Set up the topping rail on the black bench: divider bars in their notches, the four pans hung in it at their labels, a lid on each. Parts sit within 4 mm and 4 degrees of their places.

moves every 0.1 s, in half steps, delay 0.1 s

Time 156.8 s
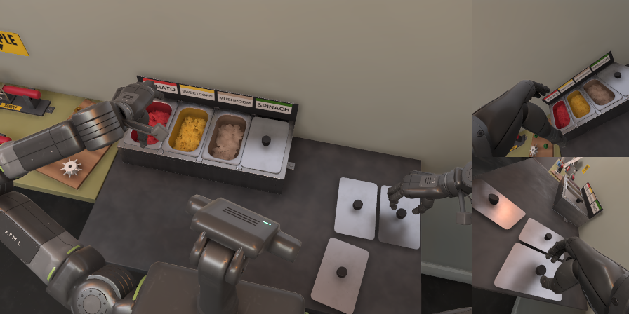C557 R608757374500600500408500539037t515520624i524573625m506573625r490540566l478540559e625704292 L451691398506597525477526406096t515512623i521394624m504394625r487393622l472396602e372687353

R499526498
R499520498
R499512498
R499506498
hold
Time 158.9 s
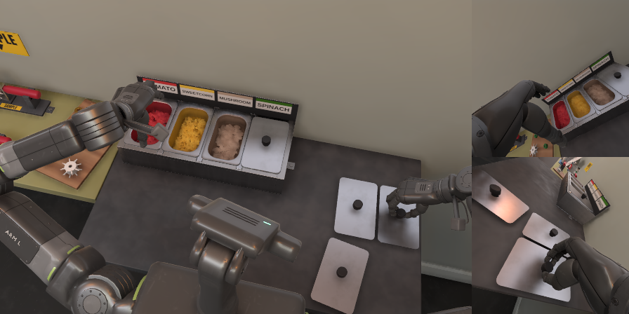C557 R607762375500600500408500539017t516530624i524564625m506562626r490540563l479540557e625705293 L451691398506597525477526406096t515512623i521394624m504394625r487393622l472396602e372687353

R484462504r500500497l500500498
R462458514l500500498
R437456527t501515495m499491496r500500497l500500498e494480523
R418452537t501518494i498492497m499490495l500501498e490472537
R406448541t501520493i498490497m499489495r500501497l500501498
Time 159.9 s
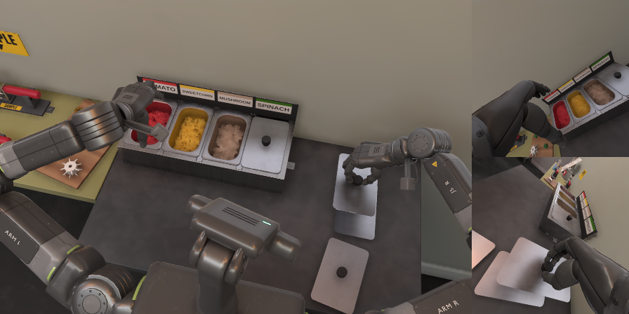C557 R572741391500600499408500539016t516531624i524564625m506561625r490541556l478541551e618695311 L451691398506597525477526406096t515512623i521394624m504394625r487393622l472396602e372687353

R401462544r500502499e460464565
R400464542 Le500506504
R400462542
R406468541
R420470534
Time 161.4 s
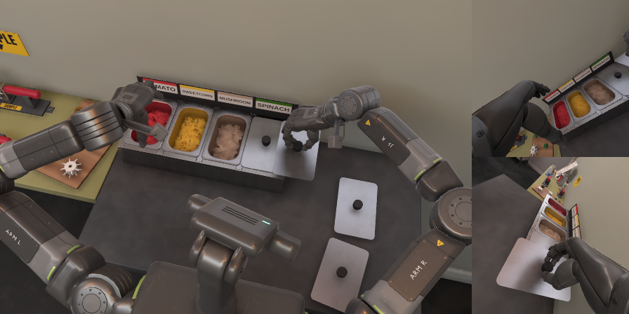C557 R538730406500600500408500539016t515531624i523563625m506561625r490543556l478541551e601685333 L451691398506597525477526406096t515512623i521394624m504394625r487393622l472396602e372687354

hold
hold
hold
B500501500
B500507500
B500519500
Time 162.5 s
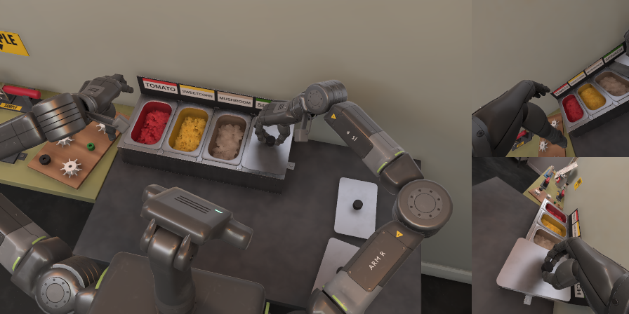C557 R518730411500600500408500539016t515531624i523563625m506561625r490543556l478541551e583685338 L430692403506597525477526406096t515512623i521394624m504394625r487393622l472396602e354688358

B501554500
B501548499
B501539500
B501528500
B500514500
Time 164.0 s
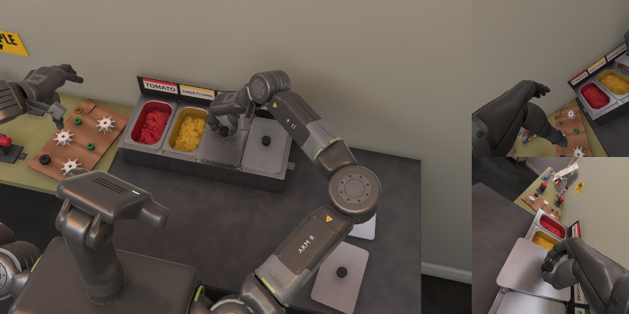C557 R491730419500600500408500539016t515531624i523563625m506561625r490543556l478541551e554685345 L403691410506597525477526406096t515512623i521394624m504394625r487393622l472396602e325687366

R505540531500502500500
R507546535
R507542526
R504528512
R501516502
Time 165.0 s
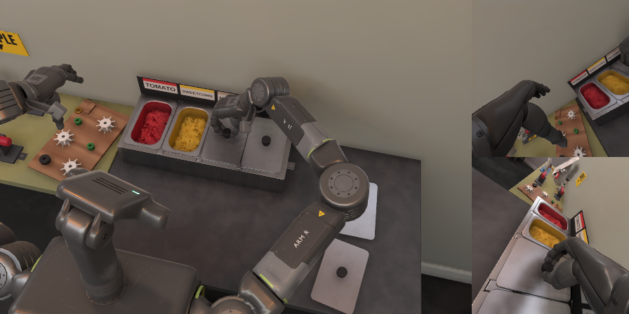C557 R492742426500600500408500540016t515531624i523563625m506561625r490543556l478541551e551691351 L403691410506597525477526406096t515512623i521394624m504394625r487393622l472396602e325687366

R501500497
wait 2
Rt500510497i499495498m500494498
R501498497t501500500i500499500m500499500
R501496497t500499500i500501500m500501500
Rt500499500i500502500m500502500
R501494497t500499500i500503500m500503500
R501490497t500498500i500503500m500503500
R501476497t500492500i500508500m500509500r500499504l500499502
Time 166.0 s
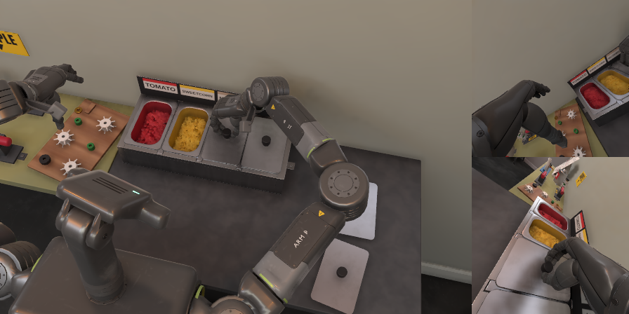C557 R492742426500600500408500540022t515528625i524566625m506564625r490543556l478541551e551691350 L403691410506597525477526406096t515512623i521394624m504394625r487393622l472396602e325687366

R504464495i500506500l501498505
R523460488r500498507l500499504
R546466475t500498500r500500504
R574480460r500501503l500500502
R592490451r500500502
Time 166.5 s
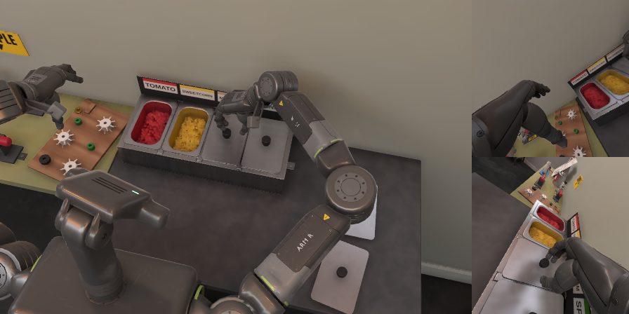C557 R498735423500600500408500540037t515520625i524573625m506572625r490541562l478540556e553689347 L403691410506597525477526406096t515512623i521394624m504394625r487393622l472396602e325687366

R601498448
R603500447l500500502
R602506445r500499502
R600510446
R599518447l501500501
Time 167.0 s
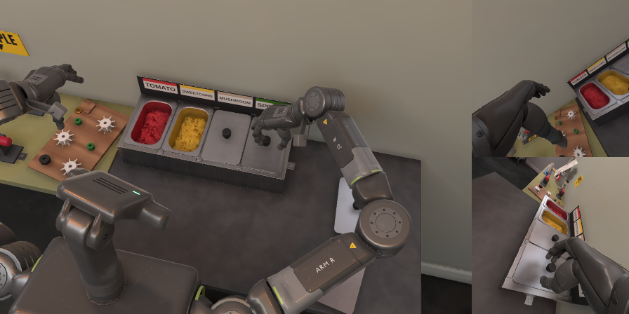C557 R526735409500600500409500540037t515520625i524573625m506572625r490541565l478540559e569693327 L403691410506597525477526406096t515512623i521394624m504394625r487393622l472396602e325687366

R598524450e528514442
R596530450e523516446
R593532450l500499501
R595536449499498498500
R596536450
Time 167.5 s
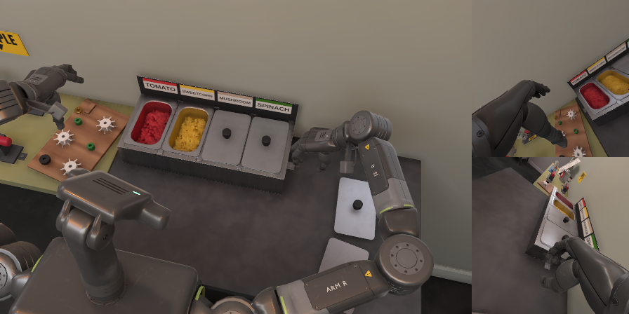C557 R548742397500600500408500540037t515520625i524573625m506572625r490540566l479539559e574697316 L404691410506597525477526406096t515512623i521394624m504394625r487393622l472396602e325687366

R593536450
R593536450500500500500
R590534452
R583532455
R563524466
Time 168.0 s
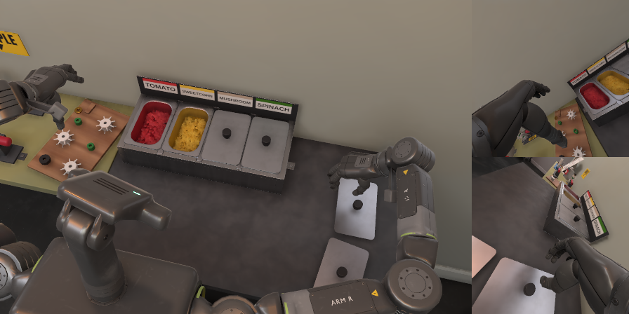C557 R572752385499600500408499540037t515520625i524573625m506572625r490540566l478539560e577703305 L404691410506597525477526406096t515512623i521394624m504394625r487393622l472396602e325687366

R542514477
R520504487
R506500494
hold
hold
hold
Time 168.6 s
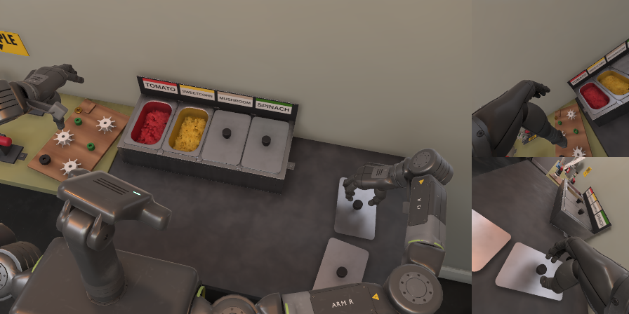C557 R580755381500600500408500540037t515520625i524573625m506572625r490540566l478539560e577705303 L404691410506597525477526406096t515512623i521394624m504394625r487393622l472396602e325687366

R497496499
hold
R496494500
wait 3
R497510499
R497524499
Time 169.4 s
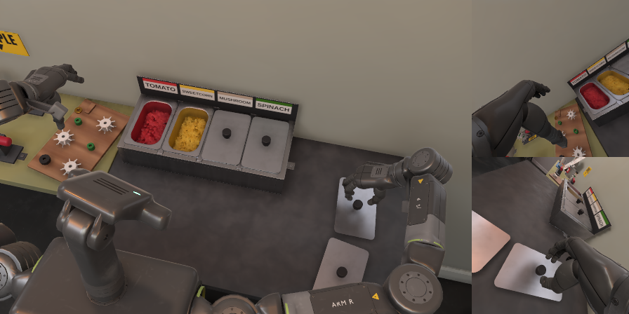C557 R580755381500600500408500540037t515520625i524573625m506572625r490540566l478539560e577705304 L404691410506597525477526406096t515512623i521394624m504394625r487393622l472396602e325687366

R497530499
R499526498
R498520496
R498514496
hold
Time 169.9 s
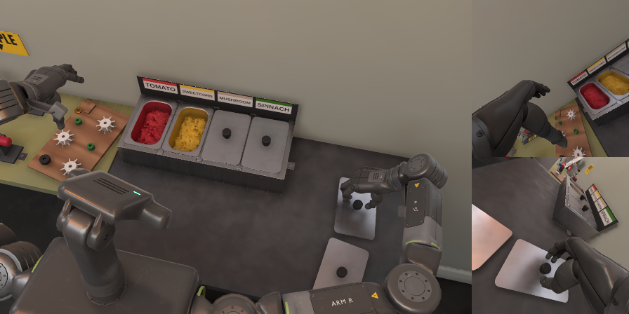C557 R580762381500600500408500540037t515520625i524573625m506572625r490540566l478539560e577707304 L404691410506597525477526406096t515512623i521394624m504394625r487393622l472396602e325687366

hold
hold
Rt500507500i500495500m500495500
hold
Ri500495500m500495500
Rt500506500i500495500m500495500
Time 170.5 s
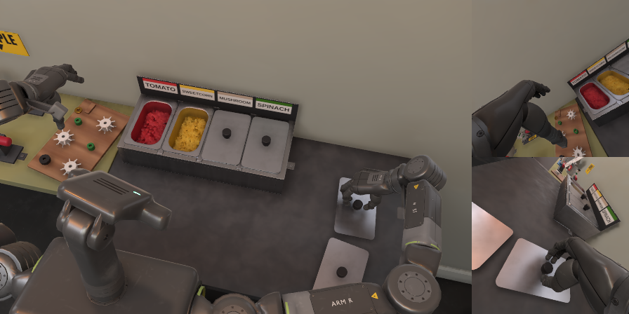C557 R580763381500600500408500540029t515525625i524569625m506569625r490540566l478539560e577707304 L404691410506597525477526406096t515512623i521394624m504394625r487393622l472396602e325687366

Rt500505500i500495500m500495500
Rt500505500i500495500m500495500
Rt500501500i500499500m500495500
Rt500505498i500498499m500498499
Rt501514496i499494498m500496498r500500498l501501498
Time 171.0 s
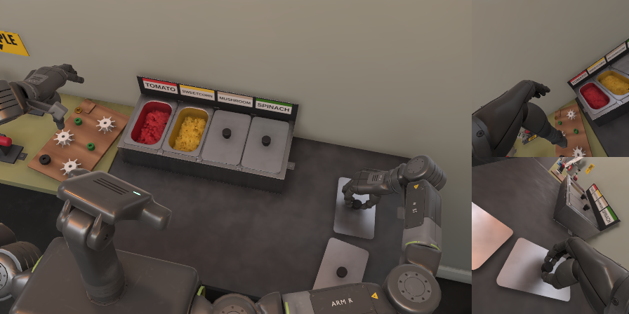C557 R580762381500600500408500540019t515529625i524564626m506562626r490540566l478539560e577707304 L404691410506597525477526406096t515512623i521394624m504394625r487393622l472396602e325687366

Rt502521493i499491497m500493496r500500497
R497490499t501517495i499492498m500494497l501500497
R496476500m500493497r500500497l501500497e499488498
R487462505r500500497e499480503
R468450513i498491497l500500498e498482501
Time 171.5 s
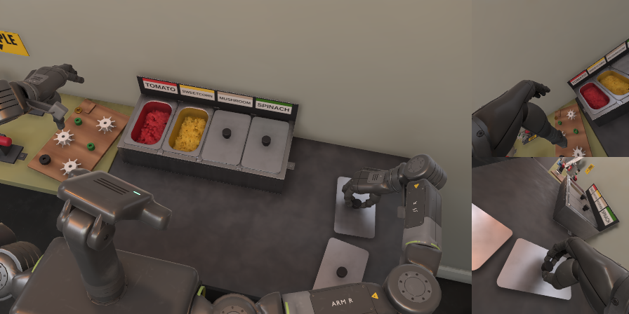C557 R579761381500600500408500540017t515532624i524564625m506563625r490540563l479539557e577706304 L404691410506597525477526406096t515512623i521394624m504394625r487393622l472396602e325687366

R448442521t502516495r500500497l500500498
R429434529
R419428535r500501497l500501498
R414426535t502519494i498490497m500492497l500501498
R414428535t503521493i498489497m500491496
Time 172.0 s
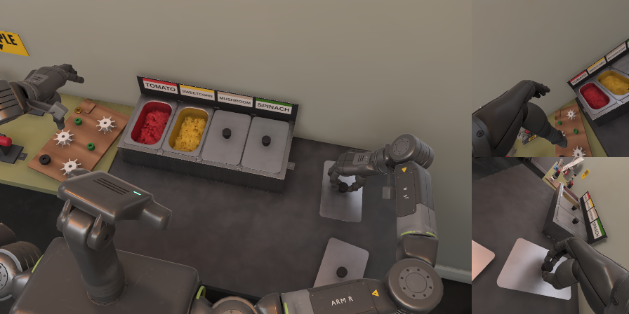C557 R566747387500600500408500539017t515531624i524564625m506563625r490540559l479540554e577701306 L404691410506597525477526406096t515512623i521394624m504394625r487393622l472396602e325687366

R413432536r499501498l500501498
R409440538
R403452539i498488496e484468543
R398464542r500502499
R396478543
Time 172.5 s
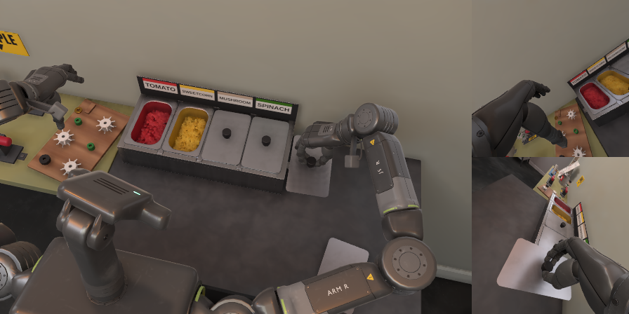C557 R541730398500600500408500540016t515532624i524564625m506562625r490542556l478541551e572693318 L404691410506597525477526406096t515512623i521394624m504394625r487393622l472396602e325687366

R394490544
R395496545
R397498544
R394498544
R392498545e452478567
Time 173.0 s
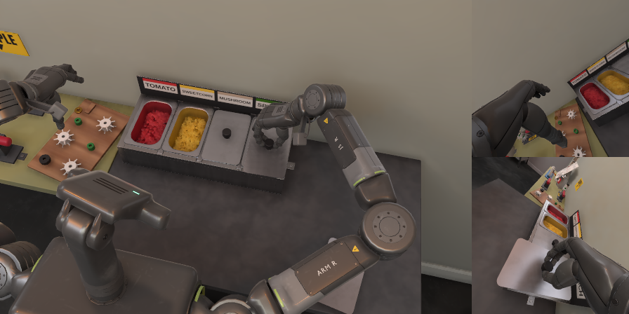C557 R517729409500600499408500540016t515532624i524564625m506562625r490543556l478541551e566689330 L404691410506597525477526406096t515512623i521394624m504394625r487393622l472396602e325687366

R396496543
R396496543
R394496544
R396498543
R397498544
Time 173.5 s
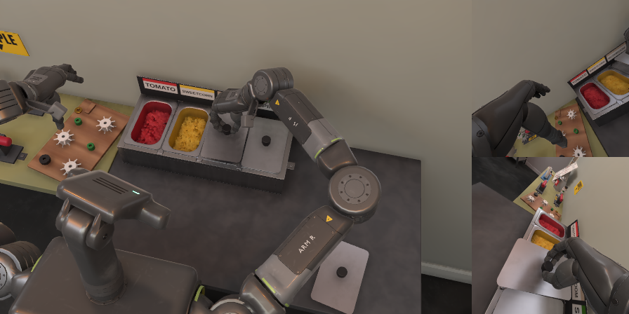C557 R487729422500600499408500539016t515532624i524564625m506562625r490543556l478541551e549684350 L403691410506597525477526406096t515512623i521394624m504394625r487393622l472396602e325687366

R400508543
R407520539
R431530528
R460534515
R488528504
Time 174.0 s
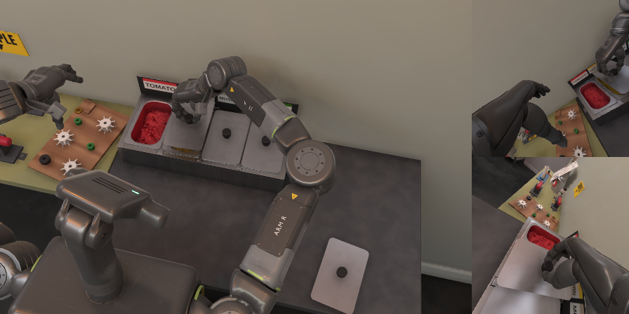C557 R465734431500600499408501539016t515532624i524564625m506562625r490543556l478541551e533686362 L403692410506597525477526406096t515512623i521394624m504394625r487393622l472396602e325687366

R499514498
hold
hold
hold
hold
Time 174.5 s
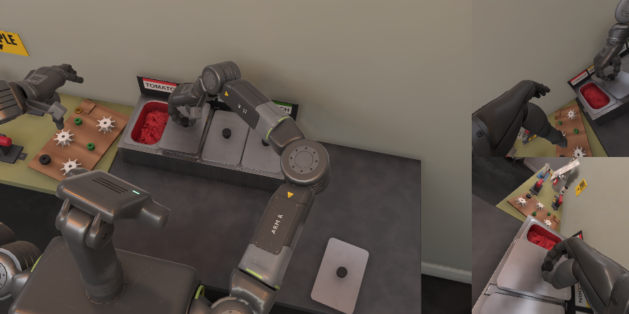C557 R464737432500600500408500540016t515532624i524564625m506562625r490543556l478541551e533687362 L403691410506597525477526406096t515512623i521394624m504394625r487393622l472396602e325687366

hold
R505498497
hold
R505498497
hold
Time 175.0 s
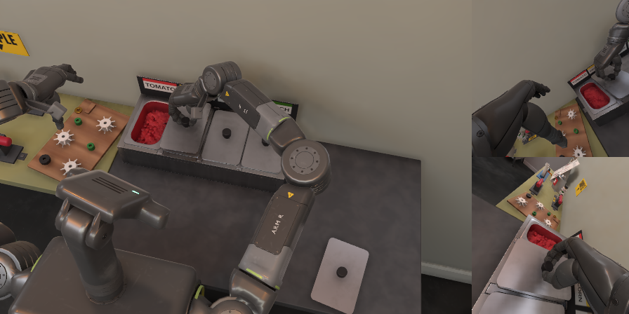C557 R465737432500600500408500540016t515532624i524564625m506562625r490543556l478541551e533687362 L403691410506597525477526406096t515512623i521394624m504394625r487393622l472396602e325687366

hold
hold
R503504501498504501500
R504512503496506500500
R504518503497506499500
R503518501
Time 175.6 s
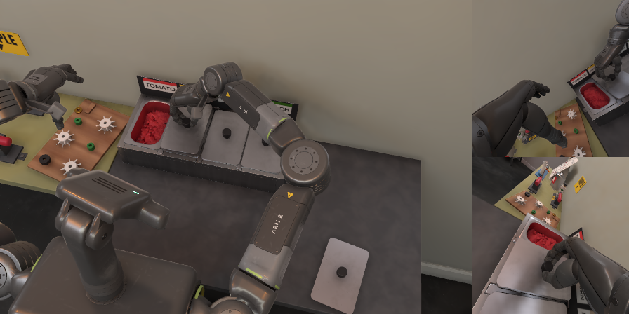C557 R465739432500600498409501542016t515532624i524564625m506562625r490543556l478541551e533688362 L403691410506597525477526406096t515512623i521394624m504394625r487393622l472396602e325687366

R504514498
R503508496
R503504496
R503502496
R504502498
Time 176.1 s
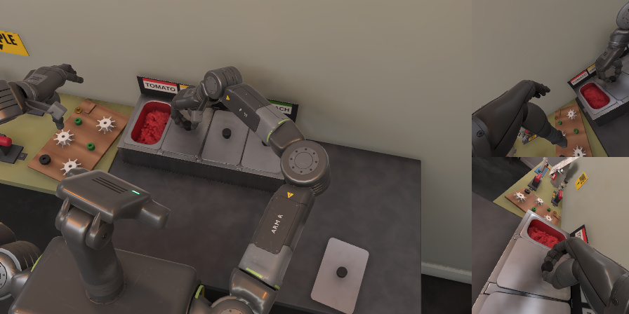C557 R465742432500600498410501543016t515532624i524564625m506562625r490543556l478541551e533689362 L403691410506597525477526406096t515512623i521394624m504394625r487393622l472396602e325687366

R504500498
hold
R501500497500498500500
hold
hold
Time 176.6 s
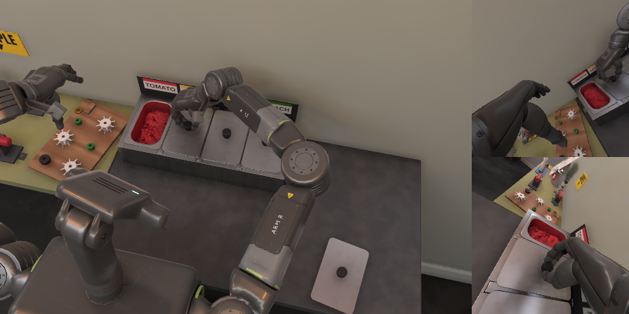C557 R466742432500600498409501542016t515532624i524564625m506562625r490543556l478541551e534690363 L403691410506597525477526406096t515512623i521394624m504394625r487393622l472396602e325687366

hold
Rt501511497i499494499m500496499
R503496496t500499500i500499500m500499500
Ri500501500m500501500
R501494497t500499500i500502500m500502500
Rt500499500i500502500m500503500
R501490497t500498500i500503500m500503500
